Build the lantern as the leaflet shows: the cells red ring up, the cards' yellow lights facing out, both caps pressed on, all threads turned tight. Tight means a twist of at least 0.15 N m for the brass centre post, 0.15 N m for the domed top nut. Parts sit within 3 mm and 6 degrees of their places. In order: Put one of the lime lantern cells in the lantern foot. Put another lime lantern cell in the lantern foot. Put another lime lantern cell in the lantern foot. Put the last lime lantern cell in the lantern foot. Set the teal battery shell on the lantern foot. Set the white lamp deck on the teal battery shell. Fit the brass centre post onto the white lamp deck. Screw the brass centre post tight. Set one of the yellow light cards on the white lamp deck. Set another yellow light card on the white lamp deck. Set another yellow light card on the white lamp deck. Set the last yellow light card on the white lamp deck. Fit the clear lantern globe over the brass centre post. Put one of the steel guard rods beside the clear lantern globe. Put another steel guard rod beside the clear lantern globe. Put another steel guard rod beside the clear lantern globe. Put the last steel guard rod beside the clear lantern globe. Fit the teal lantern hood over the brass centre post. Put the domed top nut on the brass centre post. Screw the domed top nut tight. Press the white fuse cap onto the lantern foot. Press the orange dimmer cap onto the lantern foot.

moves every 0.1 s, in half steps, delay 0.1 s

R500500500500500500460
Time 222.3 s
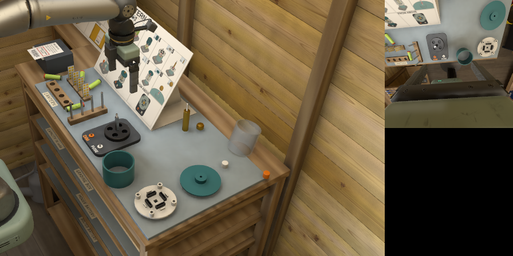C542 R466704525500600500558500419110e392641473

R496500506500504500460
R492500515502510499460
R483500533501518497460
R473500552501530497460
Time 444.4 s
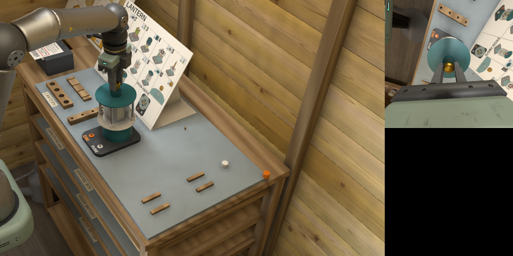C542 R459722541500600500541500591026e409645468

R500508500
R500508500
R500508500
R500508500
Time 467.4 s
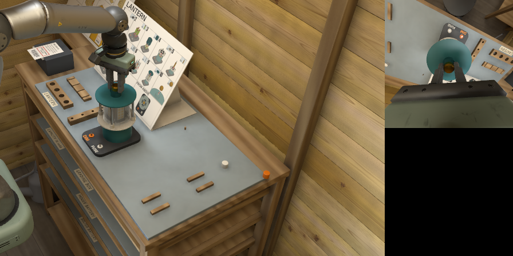C542 R459725541500600500410500544035e399643477

hold
R500500500500492500500
R500500500500452500500e507502492
R500500500500408500500
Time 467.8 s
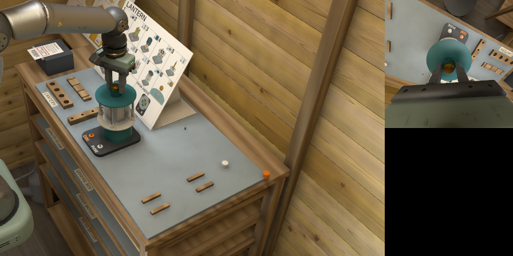C542 R459725541500600500409500541033e399643477

R502498499500390500500
R499498503500386500500
R500500500500388500500
R500502500500386500500
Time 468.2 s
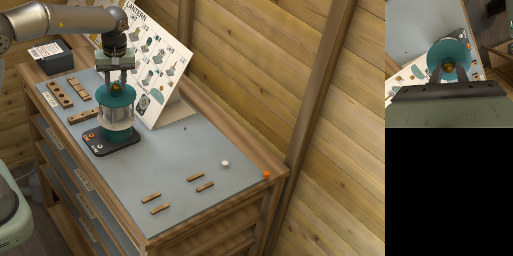C542 R459725542500600500406500465033e401643476

R500500500500386500500
R500500500500388500500
R500500500500388500500
R500500500500386500500
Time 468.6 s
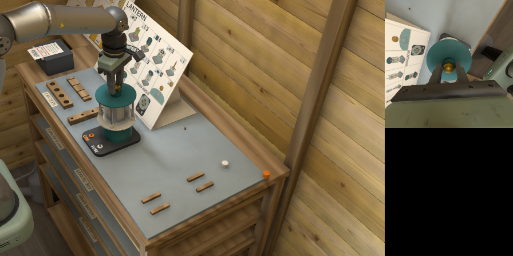C542 R459725541500600500467500406033e401643475

R500500500500386500500
R500500500498386501500e513502491
R500500500498386501500
R502500499500388500500
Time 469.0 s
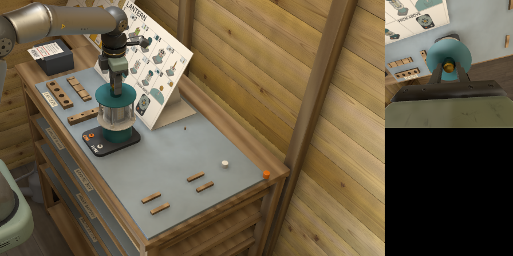C542 R459725542500600500552500414033e403643474

R500500500500388500500
R500500500500386500500
R500500500500386500500
R497500499500386500500
